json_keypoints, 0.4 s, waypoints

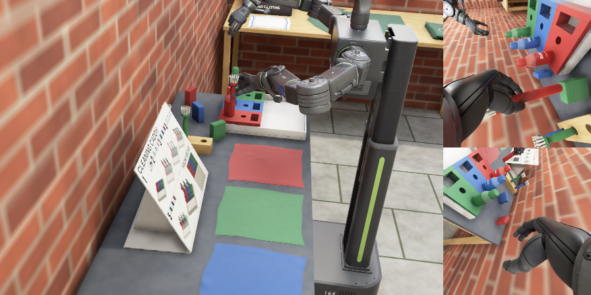R 545 -364 272, 40 -13 -91, 32 95 0, 50, tips 12 8 104, 20 70 106, 6 71 105, -8 34 55, -18 32 50. L 473 155 204, 80 16 -58, -25 97 -7, 15, tips 11 -31 105, 19 -59 106, 3 -58 106, -10 -73 102, -23 -75 92. Base. Camera 292 1920 996, 11 -86 -50, -99 -15 4
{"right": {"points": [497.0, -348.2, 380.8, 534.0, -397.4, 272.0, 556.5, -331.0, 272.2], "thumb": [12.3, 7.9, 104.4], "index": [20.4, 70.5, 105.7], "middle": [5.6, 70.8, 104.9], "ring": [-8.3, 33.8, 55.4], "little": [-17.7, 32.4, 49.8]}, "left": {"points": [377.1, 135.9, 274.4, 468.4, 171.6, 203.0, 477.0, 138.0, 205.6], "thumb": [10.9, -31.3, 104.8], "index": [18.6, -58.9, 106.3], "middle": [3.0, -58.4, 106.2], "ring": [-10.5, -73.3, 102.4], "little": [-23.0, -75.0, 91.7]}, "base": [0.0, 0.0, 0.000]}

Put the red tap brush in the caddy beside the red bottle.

{"right": {"points": [497.2, -348.6, 380.6, 534.2, -397.9, 271.8, 556.8, -331.2, 272.0], "thumb": [12.4, 7.3, 104.4], "index": [20.4, 70.6, 105.7], "middle": [5.6, 71.3, 105.6], "ring": [-8.3, 33.7, 55.5], "little": [-17.4, 32.5, 49.8]}, "left": {"points": [340.1, 47.9, 253.1, 437.5, 55.1, 182.6, 438.0, 34.4, 184.2], "thumb": [9.1, -42.8, 100.8], "index": [18.3, -55.6, 105.8], "middle": [3.4, -53.6, 104.9], "ring": [-10.5, -73.6, 102.4], "little": [-23.1, -75.2, 91.4]}, "base": [0.1, -0.1, 0.000]}
